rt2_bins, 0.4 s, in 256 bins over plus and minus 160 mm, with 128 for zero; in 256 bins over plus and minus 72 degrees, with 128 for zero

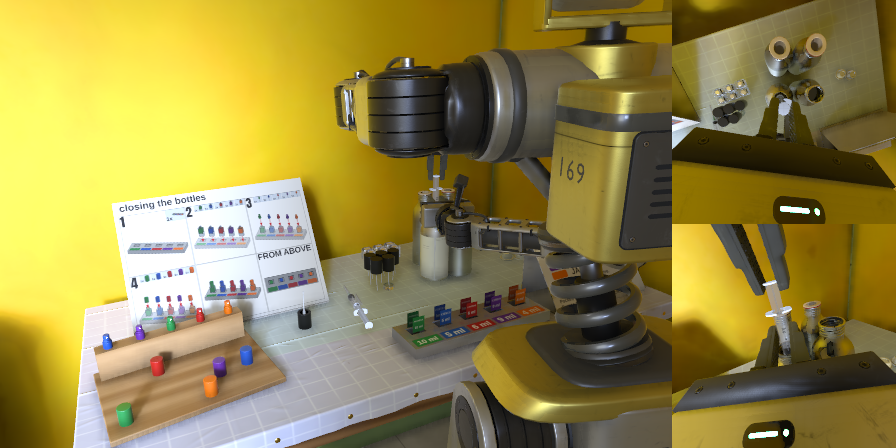R 618 13 947, 100 -6 2, -6 -100 0, 15. L 621 13 1014, 33 -7 -94, -22 -97 0, 16. Base. Camera -532 367 1293, 94 -9 -31, -11 -99 -4

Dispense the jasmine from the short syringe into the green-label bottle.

0 128 128 128 128 128 128 255 128 128 131 128 128 128 234 128 128 128
